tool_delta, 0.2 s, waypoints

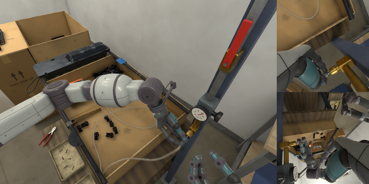R 196 441 157, -22 -20 95, -69 72 -1, 18, tips 21 39 153, 29 77 155, 6 77 154. L 183 594 295, 66 35 -67, 23 -94 -26, 10, tips 20 -41 153, 32 -70 155, 6 -72 154. Camera 853, 0 72 69, 100 0 0

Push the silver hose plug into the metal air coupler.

R501500500500500500501t500500500i500500500m500499500 L514500499500501500491t506469488i497522491m501509496
